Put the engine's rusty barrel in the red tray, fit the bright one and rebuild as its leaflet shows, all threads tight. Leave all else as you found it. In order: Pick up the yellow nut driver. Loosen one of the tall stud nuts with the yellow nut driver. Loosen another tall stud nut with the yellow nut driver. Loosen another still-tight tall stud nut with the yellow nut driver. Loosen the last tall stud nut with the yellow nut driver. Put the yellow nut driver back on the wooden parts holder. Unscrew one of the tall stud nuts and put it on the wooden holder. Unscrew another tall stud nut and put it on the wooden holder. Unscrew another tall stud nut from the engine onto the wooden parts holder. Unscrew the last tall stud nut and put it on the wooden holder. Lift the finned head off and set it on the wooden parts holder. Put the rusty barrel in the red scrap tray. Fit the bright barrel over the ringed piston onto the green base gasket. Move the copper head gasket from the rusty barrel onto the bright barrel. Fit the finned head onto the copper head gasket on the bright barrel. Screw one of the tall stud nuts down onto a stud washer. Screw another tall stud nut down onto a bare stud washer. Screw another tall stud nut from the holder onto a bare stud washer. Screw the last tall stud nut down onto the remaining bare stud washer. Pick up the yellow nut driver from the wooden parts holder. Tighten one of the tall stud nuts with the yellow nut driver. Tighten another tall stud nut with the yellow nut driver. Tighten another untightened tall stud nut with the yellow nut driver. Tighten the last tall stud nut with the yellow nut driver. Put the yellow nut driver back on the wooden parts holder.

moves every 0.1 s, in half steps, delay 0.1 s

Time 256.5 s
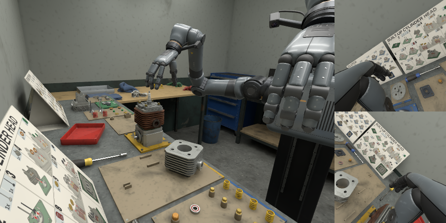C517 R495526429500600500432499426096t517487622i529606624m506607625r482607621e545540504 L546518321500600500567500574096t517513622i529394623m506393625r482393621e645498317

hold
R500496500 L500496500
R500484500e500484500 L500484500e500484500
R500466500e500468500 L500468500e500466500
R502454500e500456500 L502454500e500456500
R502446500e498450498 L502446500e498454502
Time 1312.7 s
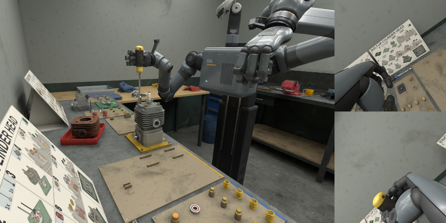C517 R466501443523501403403499477025t517526623i525567625m506567625r486566621e497563559 L546515359500600500577500564006t517470608i525438609m506456575r487460566e650479406

Rr498494499
Rr498494498
Rr499493498
R500500500500494498500r499493498
R498500498502480500500r498494498
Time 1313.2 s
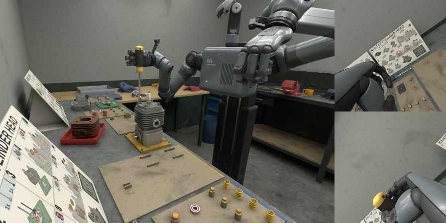C517 R467501443524500403403499476025t517525623i525567625m506567625r486566621e497563560 L546515359500600500577500564006t517470608i525438609m506456575r487460566e650479406

R496498500502478500500r498494498
R496492502500488498500r498494498
R500488502m500484493r498495499
R502486500r498495499
R502488500r498495499
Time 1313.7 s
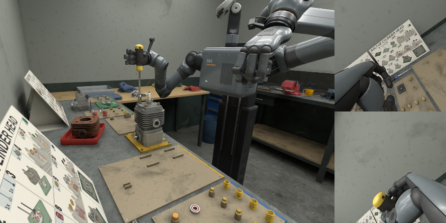C517 R466500443534501406406500466025t517525623i525567625m506567624r486565621e492558564 L546514359500600500577500564006t517470608i525438609m506456575r487460566e650479406

R500490502r498495499
R497494490502502498500r498495499
R498496470505506494500r498495499e483492465
R495498444513510487500r498495499e474488434
R495500420518514480500r498495499e472484404
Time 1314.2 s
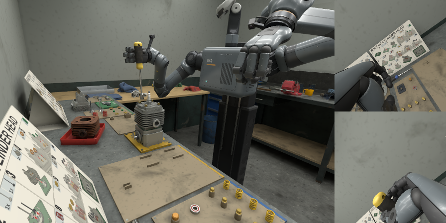C517 R466498439532502405405504469025t518525623i525567625m506566624r486565621e489556560 L546514359500600500577500564006t517470608i525438609m506456575r487460566e650478406

R497504420518516478500t506543480r498495499e478480404
R499508440515514485500r499495499
R499508468509508491500r499495498
R499502490504504496500r499495498
Rr499495498
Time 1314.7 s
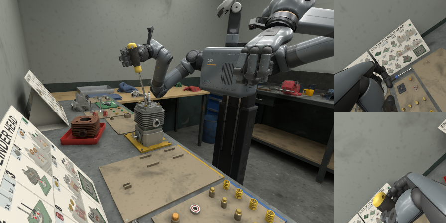C517 R464500423523511403404521480025t518525623i525567625m506566624r486564621e485552540 L547515359500600500577500564006t517470608i525438609m506456575r487460566e650478406

Rt505543480r498496499
Rr498496499
R502502500500498502500r498496499
R500504502498496504500r498495499
R500506504496498504500r498495499
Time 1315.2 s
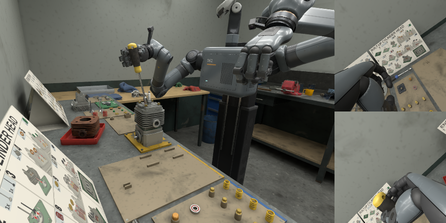C517 R464500423523511403404520479025t517525623i525567625m506567624r486565621e485552540 L547515359500600500577500564006t517470608i525438609m506456575r487460566e650478406

R500508504r499495499
Rr499495498
R500502500r499494498
R500502500500492500500r499495499
R498502500496476498500r498495499
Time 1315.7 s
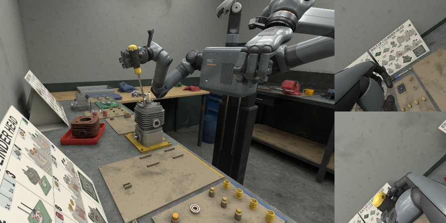C517 R465502424525510404405519477025t517525623i525567625m506567624r486565621e485553542 L547515359500600500577500564006t517470608i525438609m506456575r487460566e650478406

R496504500494466495500r498495499
R494504502494464495500r499495498
R496504500494464495500r499495498
R498504500494464495500r499495498
R504500506494472499500r498495499
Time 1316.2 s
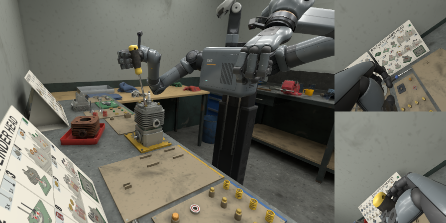C517 R465501424555502417418520446025t517525623i525567625m506567624r486565621e480547549 L547514359500600500577500564006t517470608i525438609m506456575r487460566e650478406

R515496515491486509500r498495499
R524494520487496515500r498495499
R528496522487500517500r499495499
R528498522487500517500r499495499
R526498520487500517500r499495498
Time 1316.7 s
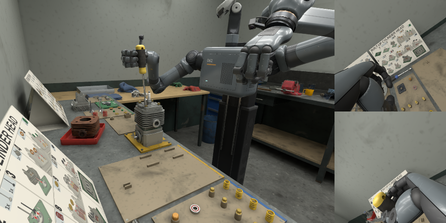C517 R471501429560501420420503440025t517525623i525567625m506567624r486565621e483550555 L547514359500600500577500564006t517470608i525438609m506456575r487460566e650478406

R519500514489500513500r499494498
R511500507r499495498
Rr498495499
Rr498495499
Rr498495499
Rr499495499
